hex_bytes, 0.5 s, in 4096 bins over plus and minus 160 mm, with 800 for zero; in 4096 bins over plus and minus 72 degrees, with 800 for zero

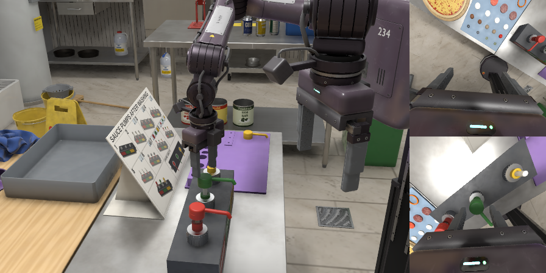R -11 568 986, 0 100 0, 64 0 77, 53. L 164 305 545, 0 100 0, -29 0 96, 110. Base. Camera 1601, -1 44 90, 100 2 0

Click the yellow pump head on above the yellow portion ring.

95FC797278048067FE8437FB8037FD800800800000800800800
